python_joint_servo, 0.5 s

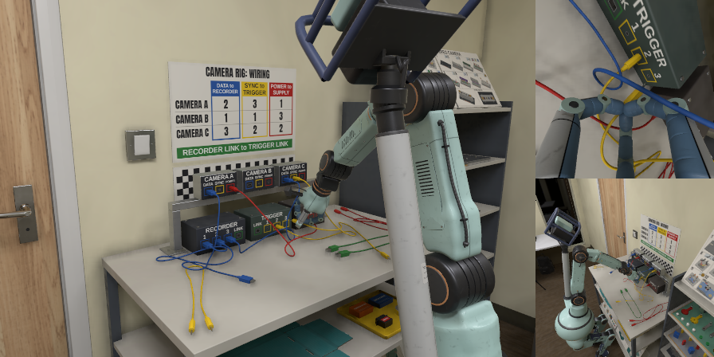R joints 11 -3 119 25 18 30, 502 -71 906, 58 -2 -82, 39 -87 29, 1, tips 0 -9 133, 6 3 130, -8 6 133. Torso joints 91. Base. Camera -403 773 1296, 77 -61 -20, -62 -79 0
arm.servo_j([0.195, -0.056, 2.081, 0.432, 0.311, 0.519])
arm.gripper.move(0.001)
arm.move_thumb(0.000, -0.009, 0.133)
arm.move_index(0.006, 0.003, 0.130)
arm.move_middle(-0.008, 0.006, 0.133)
torso.move(0.091)
base.move(0.000, 0.000, 0.000)

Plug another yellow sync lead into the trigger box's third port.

arm.servo_j([0.186, 0.005, 2.056, 0.478, 0.271, 0.488])
arm.gripper.move(0.000)
arm.move_thumb(0.000, -0.005, 0.130)
arm.move_index(0.004, 0.002, 0.129)
arm.move_middle(-0.003, 0.001, 0.129)
